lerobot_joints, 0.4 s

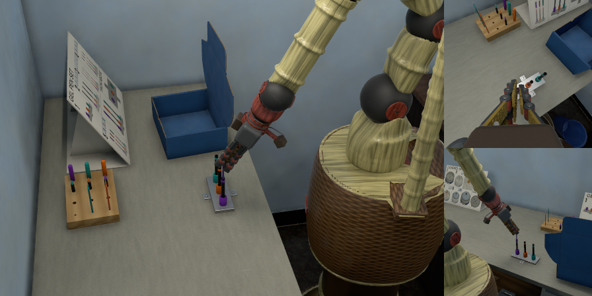R joints -16 -20 45 127 -74 15 100, 435 47 163, 45 -13 -88, -24 -97 2, 3. Torso joints 244. Base. Camera 367 1310 1193, 5 -79 -61, -100 -6 0
{"j1.pos": -16.4, "j2.pos": -20.2, "j3.pos": 44.7, "j4.pos": 126.7, "j5.pos": -73.8, "j6.pos": 15.4, "j7.pos": 99.9, "grip.pos": 2, "t1.pos": 243.8, "forward.pos": 0.0, "left.pos": 0.0, "turn_left.pos": 0.0}

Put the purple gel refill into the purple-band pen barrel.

{"j1.pos": -16.4, "j2.pos": -25.2, "j3.pos": 58.3, "j4.pos": 119.7, "j5.pos": -80.2, "j6.pos": 14.8, "j7.pos": 106.5, "grip.pos": 0, "t1.pos": 243.8, "forward.pos": 0.0, "left.pos": 0.0, "turn_left.pos": 0.0}
